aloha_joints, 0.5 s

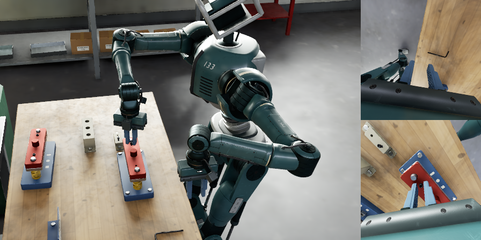R joints 97 6 -101 91 -83 80 -153, 409 52 122, 0 0 -100, -84 54 0, 15. L joints 123 100 -113 124 -89 101 -71, 296 429 168, 0 -1 -100, 99 -11 0, 32. Torso joints 451. Base. Camera 703 1416 1154, -28 -78 -56, -95 32 2
[2.140, 1.753, -1.971, 2.170, -1.552, 1.761, -1.237, 0.29, 1.690, 0.097, -1.755, 1.587, -1.455, 1.401, -2.671, 0.14, 0.451, 0.000, 0.000, 0.000]

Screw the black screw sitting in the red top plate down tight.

[2.140, 1.753, -1.971, 2.170, -1.552, 1.761, -1.237, 0.29, 1.690, 0.097, -1.756, 1.587, -1.455, 1.401, -2.675, 0.00, 0.451, 0.000, 0.000, 0.000]
